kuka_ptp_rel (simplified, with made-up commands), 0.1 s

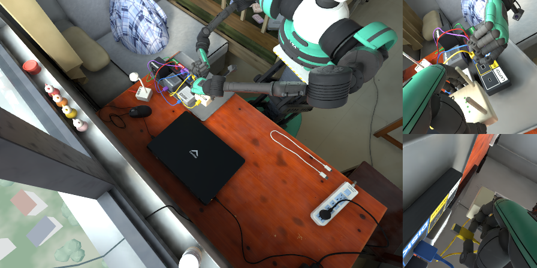R joints -2 56 -4 118 114 -33 -148, 507 -195 93, 93 27 -26, -29 95 -6, 4, tips 17 33 107, 18 58 108, 7 45 62, -10 43 56, -22 42 50. L joints 121 15 -127 85 -30 34 143, 504 -74 109, -16 -5 -99, -28 96 0, 63, tips 15 -8 124, 21 -86 125, 4 -86 125, -12 -85 122, -27 -85 110. Torso joints 209. Base. Camera 770 404 878, -18 -37 -91, -87 49 -3

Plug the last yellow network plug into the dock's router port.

R: PTP_REL {A1 -0.34, A2 -1.76, A3 -0.11, A4 -0.97, A5 0.72, A6 -0.41, A7 -3.19}
R: GRIP(0.0)
L: GRIP(47.9)
